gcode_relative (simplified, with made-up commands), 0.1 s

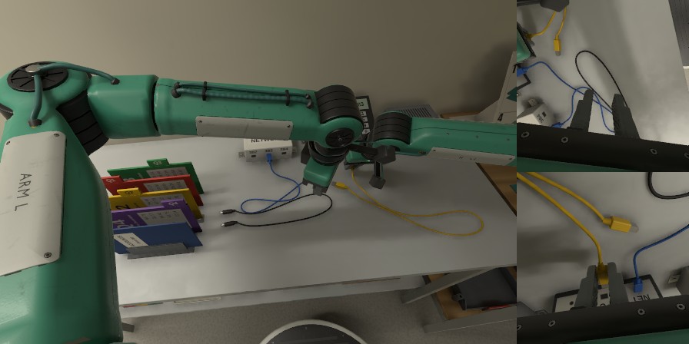R 609 -144 51, 33 7 -94, -1 100 7, 14. L 475 -6 175, 8 -7 -99, -83 55 -11, 26. Base. Camera 178 134 643, 59 -1 -80, -8 -100 -5

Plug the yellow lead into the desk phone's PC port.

T1 G91 G1 X9.6 Y-0.4 Z-4.3 A-0.5 B-0.2 C0.0 S0.0
T2 G91 G1 X-2.7 Y0.8 Z1.5 A1.3 B0.8 C2.1 S25.8
